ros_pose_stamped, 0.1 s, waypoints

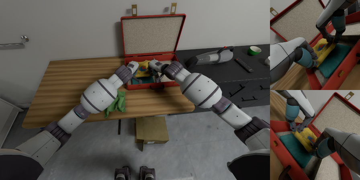R 710 -124 77, 30 7 -95, 82 49 30, 0, tips 25 44 154, 30 67 156, 6 63 155. L 695 9 78, 31 -1 -95, -91 29 -30, 0, tips 20 -46 153, 29 -64 155, 6 -61 154. Base. Head 0 56. Camera 112 0 727, 56 0 -83, 0 -100 0
right_pose: {position: {x: 0.7097, y: -0.1236, z: 0.0769}, orientation: {x: 0.492, y: 0.856, z: 0.109, w: 0.113}}
right_gripper: {position: 0.0005}
right_thumb: {thumb_x: 0.0246, thumb_y: 0.0440, thumb_z: 0.1544}
right_index: {index_x: 0.0299, index_y: 0.0667, index_z: 0.1557}
right_middle: {middle_x: 0.0058, middle_y: 0.0630, middle_z: 0.1547}
left_pose: {position: {x: 0.6952, y: 0.0089, z: 0.0782}, orientation: {x: -0.588, y: 0.794, z: -0.098, w: 0.124}}
left_gripper: {position: 0.0000}
left_thumb: {thumb_x: 0.0198, thumb_y: -0.0457, thumb_z: 0.1534}
left_index: {index_x: 0.0292, index_y: -0.0641, index_z: 0.1551}
left_middle: {middle_x: 0.0059, middle_y: -0.0611, middle_z: 0.1542}
base: {forward: 0.0000, left: 0.0000, turn_left: 0.000}
head: {pan: 0.001, tilt: 0.980}

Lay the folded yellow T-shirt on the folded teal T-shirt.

right_pose: {position: {x: 0.7050, y: -0.1241, z: 0.0729}, orientation: {x: 0.489, y: 0.859, z: 0.106, w: 0.107}}
right_gripper: {position: 0.0007}
right_thumb: {thumb_x: 0.0236, thumb_y: 0.0643, thumb_z: 0.1476}
right_index: {index_x: 0.0293, index_y: 0.0530, index_z: 0.1506}
right_middle: {middle_x: 0.0061, middle_y: 0.0584, middle_z: 0.1522}
left_pose: {position: {x: 0.6905, y: 0.0087, z: 0.0743}, orientation: {x: -0.586, y: 0.796, z: -0.091, w: 0.120}}
left_thumb: {thumb_x: 0.0232, thumb_y: -0.0642, thumb_z: 0.1474}
left_index: {index_x: 0.0290, index_y: -0.0502, index_z: 0.1494}
left_middle: {middle_x: 0.0064, middle_y: -0.0563, middle_z: 0.1518}
base: {forward: -0.0001, left: 0.0001, turn_left: 0.000}
